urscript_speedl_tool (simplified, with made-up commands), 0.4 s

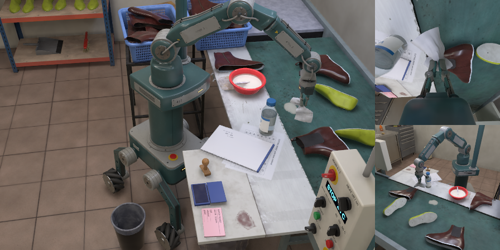R 503 1081 1389, 1 100 -5, 100 -1 7, 4. Base. Camera 1894, 0 66 76, 100 0 0

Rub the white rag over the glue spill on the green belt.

speedl(in_tool([0.215, 0.003, 0.183, 0.03, 0.11, 0.16]), a=5)
rq_move(255)
set_base([0.000, 0.000, 0.000])
